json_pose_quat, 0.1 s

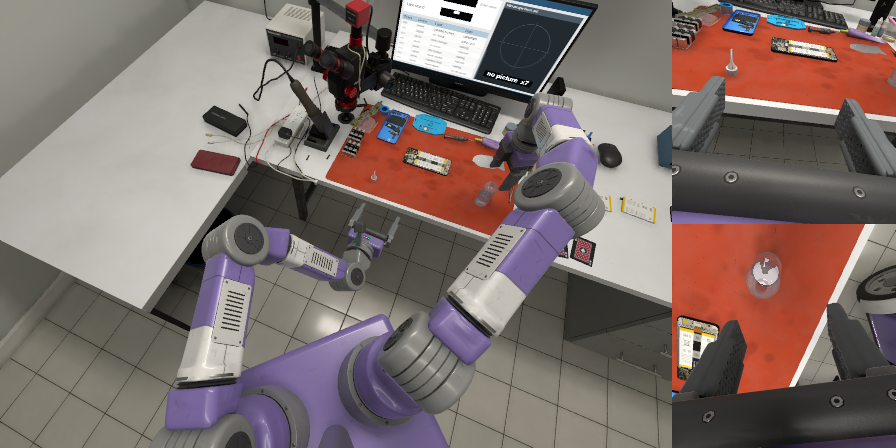R 367 -651 172, 0 0 -100, -96 29 0, 70. L 413 -310 94, 66 -73 -17, -74 -67 0, 94. Camera 30 -24 885, 45 -18 -88, -37 -93 0
{"right": {"position": [0.367, -0.651, 0.172], "rotation": [0.001, 0.594, -0.805, 0.001], "gripper": 0.070}, "left": {"position": [0.413, -0.310, 0.094], "rotation": [0.263, 0.699, -0.311, 0.587], "gripper": 0.094}}

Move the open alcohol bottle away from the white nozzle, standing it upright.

{"right": {"position": [0.358, -0.637, 0.196], "rotation": [0.000, 0.594, -0.805, -0.001]}}
